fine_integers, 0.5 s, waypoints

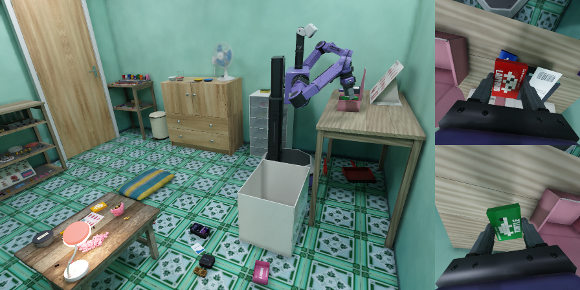R 366 -395 556, 28 6 -96, -23 97 -1, 57. L 422 80 556, 14 -1 -99, 13 99 1, 57. Base. Camera 57 -2087 950, -30 86 -40, 95 30 -7
36591,-39499,55590,-3357,28350,367,5705,42202,7990,55579,2006,29920,15,5681,0,0,0

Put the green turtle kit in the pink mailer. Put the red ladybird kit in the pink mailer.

40033,-20800,53605,2169,28558,-336,5527,41392,6490,55617,2382,29920,-217,5445,12,0,0
